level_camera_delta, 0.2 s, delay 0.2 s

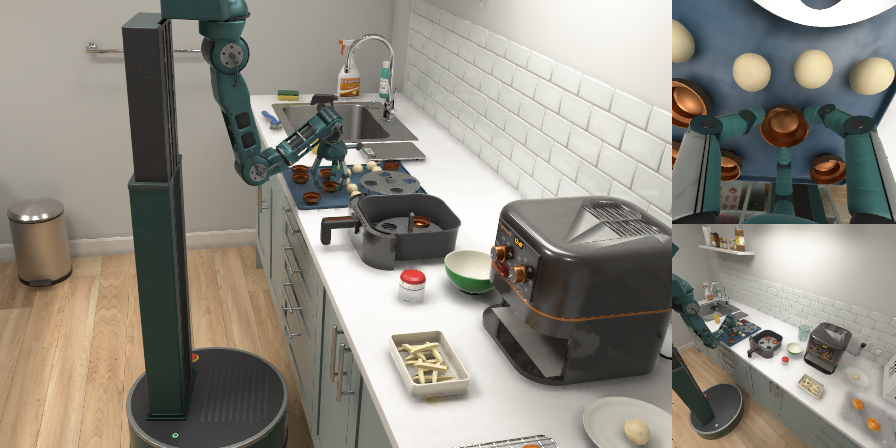R 24 847 2015, 0 100 0, -20 0 -98, 50, tips 0 -33 152, 29 17 152, -29 17 152. Base. Camera 878, 2 44 90, 100 -5 0

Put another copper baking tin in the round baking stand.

R512438475502508497485t500508498i489494496m511494497 B500500500
